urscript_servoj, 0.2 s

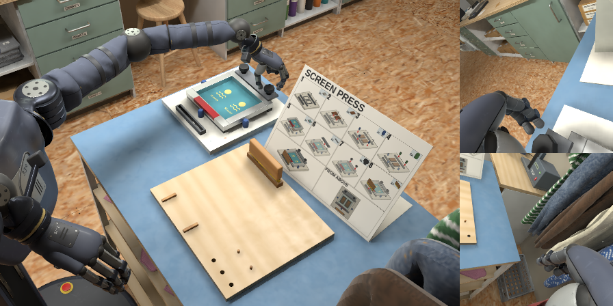R joints 121 59 -68 132 -81 105 -106, 362 -200 1199, 0 0 -100, 100 0 0, 96, tips 15 -12 123, 21 106 124, 4 106 125, -13 107 122, -28 104 102. L joints 87 67 -88 45 99 -52 -15, 602 660 954, 0 0 -100, -98 -18 0, 43, tips 17 -18 124, 24 -76 125, 6 -76 125, -10 -40 63, -21 -40 56. Torso joints 665. Base. Camera 660 -584 1933, -10 68 -72, 99 15 0
servoj([2.1159, 1.0285, -1.1865, 2.3108, -1.4052, 1.8249, -1.8481]) # right
rq_move(0) # right
set_thumb([0.015, -0.012, 0.123]) # right
set_index([0.021, 0.106, 0.124]) # right
set_middle([0.004, 0.106, 0.125]) # right
set_ring([-0.013, 0.107, 0.122]) # right
set_little([-0.028, 0.104, 0.102]) # right
servoj([1.5160, 1.1715, -1.5398, 0.7846, 1.7338, -0.9124, -0.2682]) # left
rq_move(141) # left
set_thumb([0.017, -0.018, 0.124]) # left
set_index([0.024, -0.076, 0.125]) # left
set_middle([0.006, -0.076, 0.125]) # left
set_ring([-0.010, -0.040, 0.063]) # left
set_little([-0.021, -0.040, 0.056]) # left
set_torso([0.665])
set_base([0.000, 0.000, 0.0000])

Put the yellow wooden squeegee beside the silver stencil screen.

servoj([2.1178, 1.0298, -1.1848, 2.3127, -1.4026, 1.8259, -1.8469]) # right
servoj([1.5813, 1.2451, -1.5550, 0.9522, 1.6305, -0.9491, -0.1118]) # left
set_thumb([0.015, -0.018, 0.124]) # left
set_middle([0.006, -0.077, 0.125]) # left
set_ring([-0.010, -0.040, 0.065]) # left
set_little([-0.022, -0.040, 0.057]) # left
set_base([0.000, 0.000, 0.0001])
